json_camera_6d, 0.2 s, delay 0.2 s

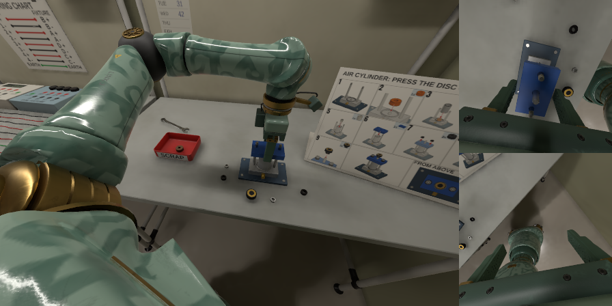R 398 79 108, 0 72 69, 75 46 -48, 110. L 108 -13 435, 0 72 69, -18 68 -71, 66. Base. Head 42 44. Camera 396, 0 -72 -69
{"right": {"position": [0.398, 0.079, 0.108], "rotation": [0.666, -0.514, 0.541, 0.746, 0.461, -0.481], "gripper": 0.110}, "left": {"position": [0.108, -0.013, 0.435], "rotation": [0.984, 0.122, -0.127, -0.176, 0.681, -0.710], "gripper": 0.066}, "base": [0.000, 0.000, 0.000], "head": [0.729, 0.765]}

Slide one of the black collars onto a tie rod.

{"right": {"position": [0.398, 0.079, 0.108], "rotation": [0.666, -0.514, 0.541, 0.746, 0.461, -0.481], "gripper": 0.110}, "left": {"position": [0.111, -0.032, 0.413], "rotation": [0.984, 0.121, -0.127, -0.175, 0.681, -0.710], "gripper": 0.066}, "base": [0.000, 0.000, 0.000], "head": [0.728, 0.764]}
